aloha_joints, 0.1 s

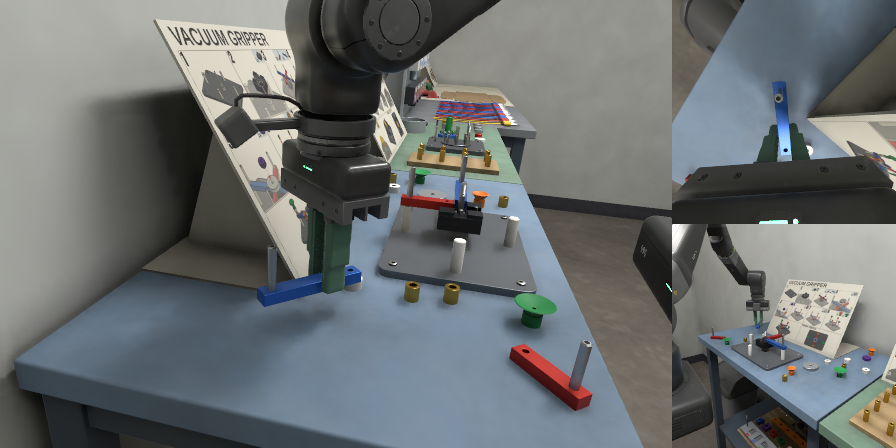R joints -39 52 72 0 56 -11, 552 315 47, 1 0 -100, 77 -64 0, 15. Torso joints 469. Camera 426 703 257, 27 -89 -36, -95 -31 5
[-0.683, 0.904, 1.262, -0.005, 0.970, -0.193, 0.14, 0.469]

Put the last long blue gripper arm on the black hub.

[-0.651, 0.809, 1.406, -0.005, 0.922, -0.387, 0.07, 0.469]
